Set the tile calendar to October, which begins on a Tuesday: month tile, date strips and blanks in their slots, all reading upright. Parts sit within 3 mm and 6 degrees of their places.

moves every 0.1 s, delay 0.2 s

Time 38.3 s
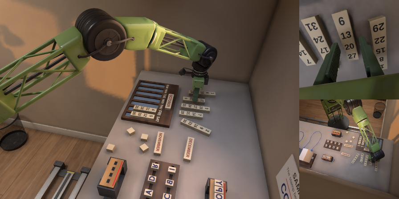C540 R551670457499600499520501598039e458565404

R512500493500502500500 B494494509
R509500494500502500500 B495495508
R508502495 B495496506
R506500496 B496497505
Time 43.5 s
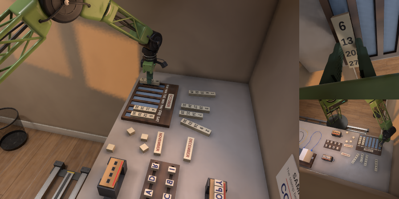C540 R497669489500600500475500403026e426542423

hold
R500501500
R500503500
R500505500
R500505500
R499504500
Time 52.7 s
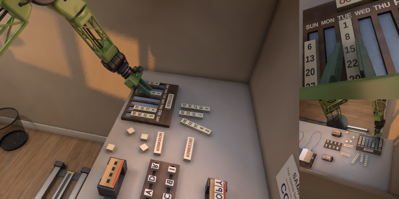C540 R499668467573565481475499403025e410532429

R500501500500500500510
R500501500500500500506
hold
hold
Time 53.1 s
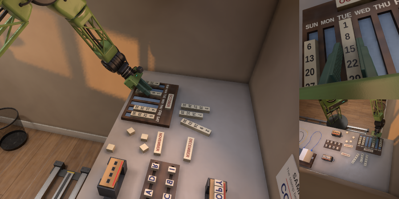C540 R499669467573565481475500403033e410532430

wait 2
R500492500
R501484499
R505483494500501500500
R511488488500502500507
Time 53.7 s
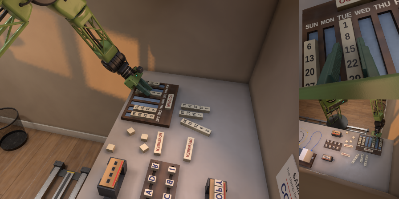C540 R499668467573565481475499403032e410531429

R521492477500504501500
R530493467501506501500
R536496461501507501500
R536499460501507501500
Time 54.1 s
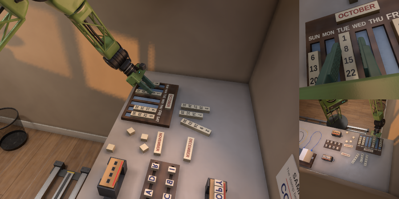C540 R506661460572566478471499404039e414527422

R536500460500507502500
R536500459500507502500
R536500459501507501500
R536500459501507501500
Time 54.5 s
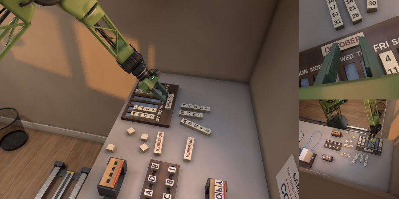C540 R519661444568568472462500408039e422528414

R537502460501507501500
R536505460500507501500
R535508460500507501500
R533510463501506501500
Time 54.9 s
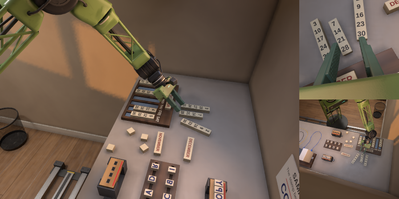C540 R534661426563569466452500412039e432530404

R525511472501504500500
R515510483500503500500
R506505493
R502502498
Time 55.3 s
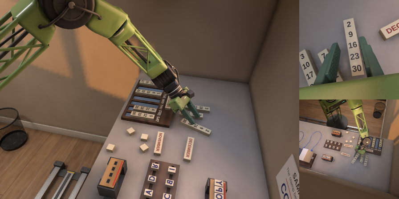C540 R548665411559571461445500417039e442536395

hold
hold
hold
hold
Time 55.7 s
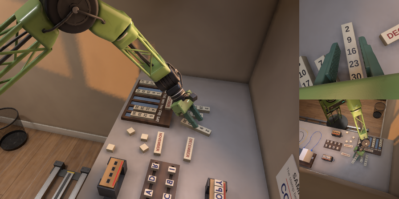C540 R549667409559571460444500417039e444538395

R499499501
hold
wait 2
R500505500
R500509500
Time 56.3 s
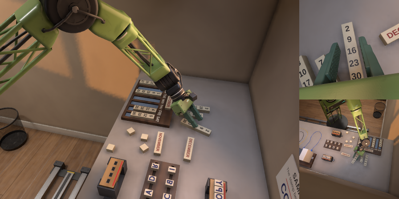C540 R549666409559570460444500417039e443537395

R500512499
R500510499
R500507500
R500504501
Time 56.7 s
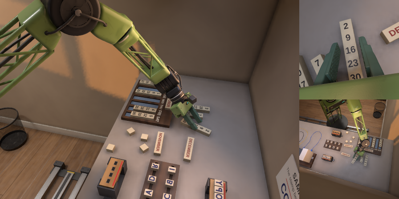C540 R549670409559571460444500417039e445539395

R500502500
hold
R500500500500500500476
hold
